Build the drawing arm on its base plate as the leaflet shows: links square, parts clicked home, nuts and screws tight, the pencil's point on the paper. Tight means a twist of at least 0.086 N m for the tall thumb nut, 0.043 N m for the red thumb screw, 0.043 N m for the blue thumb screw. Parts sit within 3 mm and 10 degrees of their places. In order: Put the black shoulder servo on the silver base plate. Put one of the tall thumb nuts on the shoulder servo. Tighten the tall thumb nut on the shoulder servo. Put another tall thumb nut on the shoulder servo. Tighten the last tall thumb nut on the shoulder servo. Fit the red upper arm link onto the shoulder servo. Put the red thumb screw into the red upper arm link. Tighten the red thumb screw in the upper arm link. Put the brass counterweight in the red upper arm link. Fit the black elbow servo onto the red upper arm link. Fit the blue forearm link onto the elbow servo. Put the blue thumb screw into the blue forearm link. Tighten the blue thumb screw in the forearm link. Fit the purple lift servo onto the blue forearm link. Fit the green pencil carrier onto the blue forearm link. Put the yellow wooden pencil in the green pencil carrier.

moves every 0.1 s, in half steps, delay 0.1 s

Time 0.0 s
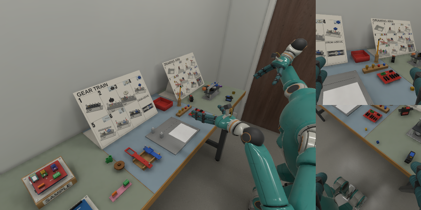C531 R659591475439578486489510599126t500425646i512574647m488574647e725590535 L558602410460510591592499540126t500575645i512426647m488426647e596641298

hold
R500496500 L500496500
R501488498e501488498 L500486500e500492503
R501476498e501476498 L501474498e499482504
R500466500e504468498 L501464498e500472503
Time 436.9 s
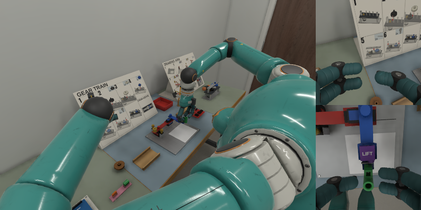C531 R535622418501600500565500576027t500477630i512522631m488522631e592543462 L445588370466564569589500545017t500518629i512483631m488484630e468553255

hold
hold
Rt500504500i500495500m500495500
hold
Rt500504500i500495500m500495500
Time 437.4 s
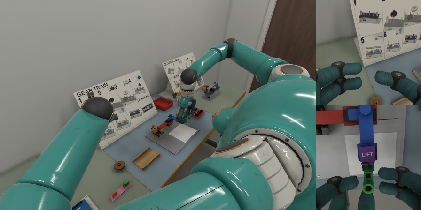C531 R535622418501600500565500576024t500479630i512520631m488520631e592543462 L445588370466564569589500545017t500518629i512483631m488484630e468553255

Rt500503500i500495500m500495500
Rt500503500i500495500m500495500
Rt500503500i500495500m500495500
Rt500504500i500495500m500495500
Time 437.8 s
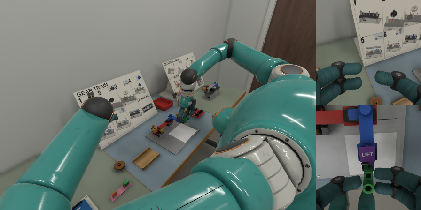C531 R535622418501600500565500576014t500483630i512514631m488514631e592543462 L445588370466564569589500545017t500518629i512483631m488484630e468553256

Rt500504500i500499500m500495500
Rt500504500m500495500
Rt500502498i500496498m500497498
Rt500509493i500490494m500492494
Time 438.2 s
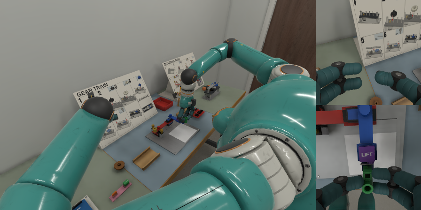C531 R535622418501600500565500576009t500486631i512513631m488511632e592543462 L445588370466564569589500545017t500518629i512483631m488484630e468553256

Rt500515489i500485492m500487491
Rt500516488i500486492m500485491
Rt500517488i500486492m500484490
hold
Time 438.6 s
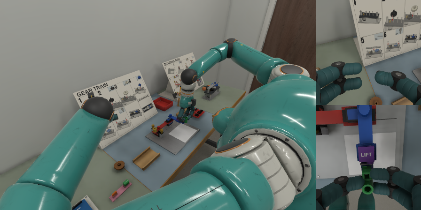C531 R535622418501600500565500576007t500486629i512510630m488511631e592543462 L445588370466564569590500545017t500518629i512483631m488484630e468553256

hold
R498500499500504500500m500483490
R497500497500510500500
hold
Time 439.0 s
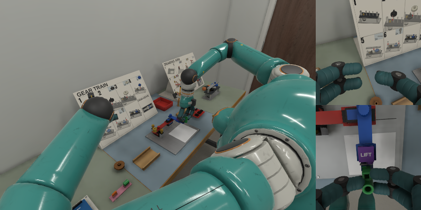C531 R535622418501600500566500575007t500486629i512510630m488512631e592543462 L445588370466564569589500545017t500518629i512483631m488484630e468553256

hold
R498502499
R498506499
R498510499
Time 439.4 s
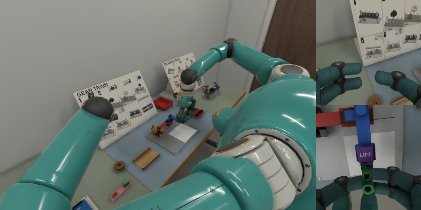C531 R535622418501600500569499573007t500486629i512510630m488512631e592543462 L445588370466564569589500545017t500518629i512483631m488484630e468553256

R497512497
R497516497
R497520500
R497522500
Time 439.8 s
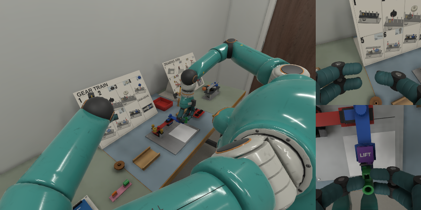C531 R535623418501600500569500573007t500487629i512510630m488512631e592544462 L445588370466564569590500545017t500518629i512483631m488484630e468553256

R497524500498500499500
R497526500
R497530500
R497532500
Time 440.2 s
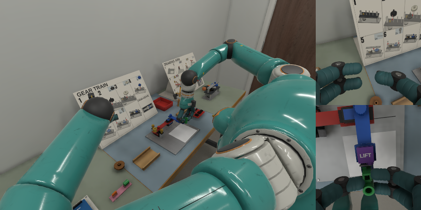C531 R535625418501600500569500572007t500487628i512511629m488512630e591545462 L445588370466564569589500545017t500518629i512483631m488484630e468553256

R497500500500500500500 L497502500
Rt500516490i500485493m500483491
hold
hold
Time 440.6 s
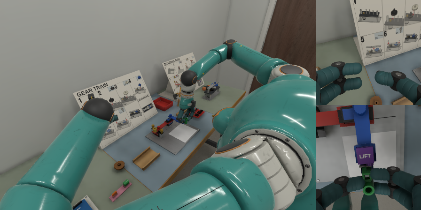C531 R535624418501600500569500572007t500487628i512510630m488512631e592545462 L445589370466564568589500545017t500518629i512483631m488484630e468554255

hold
L499500502
R499500502
hold
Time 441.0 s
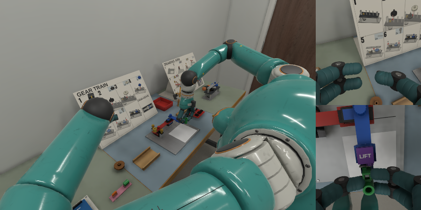C531 R535624418501600500569500572007t500487628i512510630m488512631e592545462 L445588370466564569590500545017t500518629i512483631m488484630e468553256

hold
R498502499
R500500500
hold
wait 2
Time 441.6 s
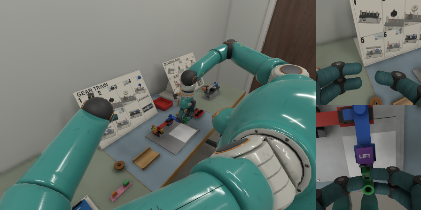C531 R535624418501600500569500572007t500486629i512510630m488512631e592545462 L445588370466564569589500545017t500518629i512483631m488484630e468553256

hold
Rt500509495i500492496m500491496
Rt500500499i500499500m500499500
Rt500498500i500501500m500501500
Rt500497500i500503500m500503500
Rt500496500i500504500m500505500
Rt500493501i500509500m500508500
Rt500496500m500506499
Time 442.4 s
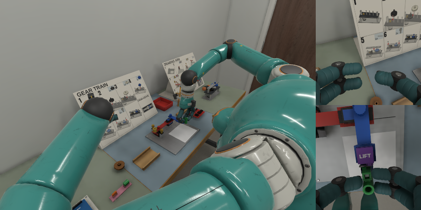C531 R535624418501600500569500572017t500482629i512514630m488516631e592545462 L445588370466564569589500545017t500518629i512483631m488484630e468553256

Ri500505500
Rm500501500
hold
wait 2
R498488499
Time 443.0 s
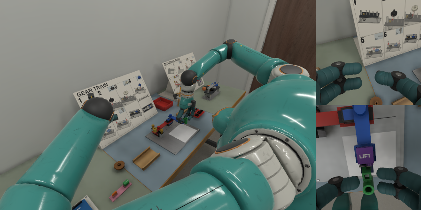C531 R535624418501600500569500572023t500479629i512519630m488520631e592545462 L445588370466564569589500545017t500518629i512483631m488484630e468553256

R497476497
R498470499
R500472500
R500482500
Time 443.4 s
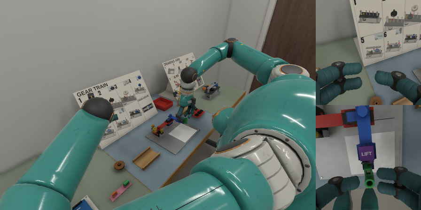C531 R535620418501600500569500572023t500479629i512519630m488520631e592542462 L445588370466564569589500545017t500518629i512483631m488484630e468553256

hold
hold
hold
Rt500498503i500502502m500502502
Rt500487512i500514511m500513511
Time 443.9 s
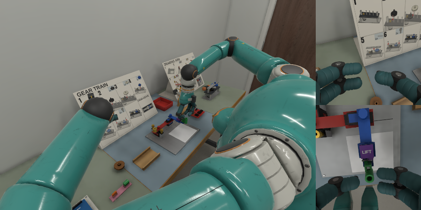C531 R535618418501600500569500572023t500479629i512519630m488520631e593541461 L445588370466564569589500545017t500518629i512483631m488484630e468553256

Rt500469518i500533518m500533517
Rt500456514i500542514m500542514
Rt500461505i500537505m500537505
Rt500475499i500521500m500521500
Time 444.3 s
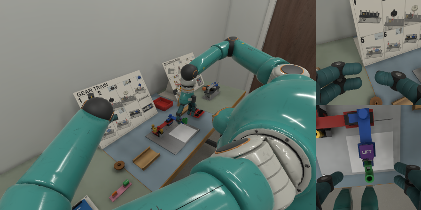C531 R535618418501600500569500572095t500443648i512555649m488556649e593541461 L445588370466564569589500545017t500518629i512483631m488484630e468553256

Rt500488498i500514498m500513498
Ri500507499
hold
R502494507499512504500t500509500i500491500m500491500
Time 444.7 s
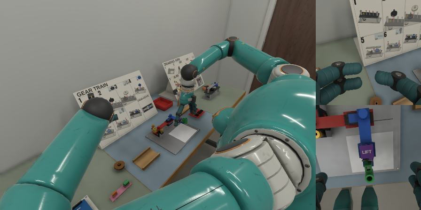C531 R535618418501600500569500572126t500425646i512574647m488573647e593541461 L445588370466564569589500545017t500518629i512483631m488484630e468553256

R501482520499534513500t500512500i500488500m500488500
R503474530500550518500t500511499i500489499m500489499
R504474538499556520500t500508499i500490499m500490499
R504478541496556520500t500506500i500489500m500489500
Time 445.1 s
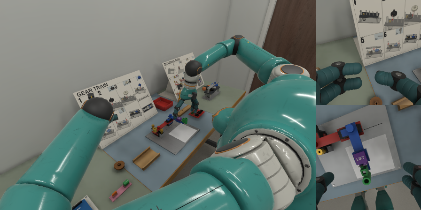C531 R535613424489599501588510546104t500438646i512560647m488560647e603539463 L445588370466564569590500545017t500518629i512483631m488484630e468553256

R503478542494554519500t500506500i500488500m500488500e560486504
R503478542493554518500t500506500i500488500m500488500
R503478542490554518500t500507500i500488500m500488500
R503480542488554516500t500508500i500488500m500488500
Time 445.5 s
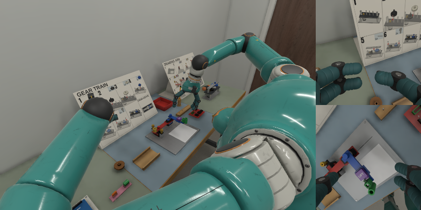C531 R535609432477597503597522511085t500445646i512547647m488547647e612537464 L445588370466564569590500545017t500518629i512483631m488484630e468553255

R503480542487554515500t500508500i500488500m500488500
R502478544484556512500t500509500i500488500m500488500
R503478545481556507500t500509500i500488500m500488500
R503480545479554503500t500509500i500488500m500488500
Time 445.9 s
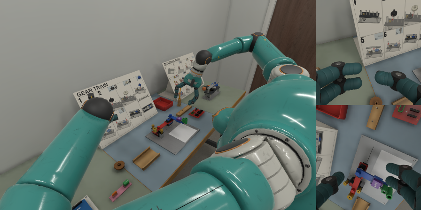C531 R535604441469595504589531467062t500455646i512533647m488533647e623537464 L445588370466564569590500545017t500518629i512483631m488484630e468553256

R502482547480554501500t500511500i500488500m500488500e517492496
R501484548480554504500t500512500i500493500m500495500e518490494
R502486547481554507500t500512500i500495500m500495500
R503486548481554507500t500513500i500496500m500496500
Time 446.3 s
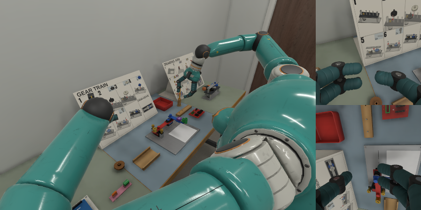C531 R536600453467594502563524426035t500469646i512521647m488522647e629536462 L445588370466564569589500545017t500518629i512483631m488484630e468553255

R502490549479554506500t500504500i500499500m500498500
R502492549481554507500t500508497i500492498m500492498
R502496549481554507500t500504500i500499500m500499500
R502498549479554509500t500508498i500495499m500495499
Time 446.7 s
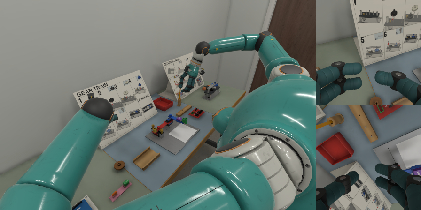C531 R536598462464593502531514406022t500477645i512517646m488517646e632536462 L445588370466564569589500545017t500518629i512483631m488484630e468553256

R502500549481554510500t500515495i500490496m500490496
R503502548481554507500t500501500i500499500m500499500
R502502547477554502500t500497502i500504501m500504501
R501502548477554496500
